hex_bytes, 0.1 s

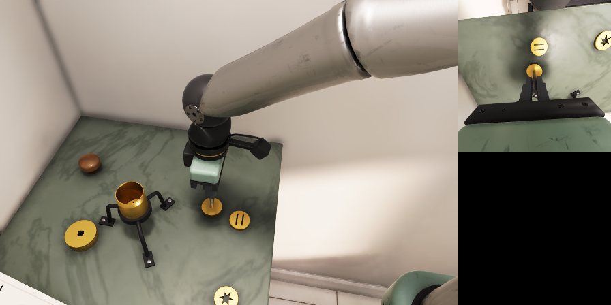R -22 553 390, 0 100 0, -17 0 -99, 9. Camera 1492, 2 75 66, 100 -2 0

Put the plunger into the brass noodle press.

7FF7FE7D0800800800FFF
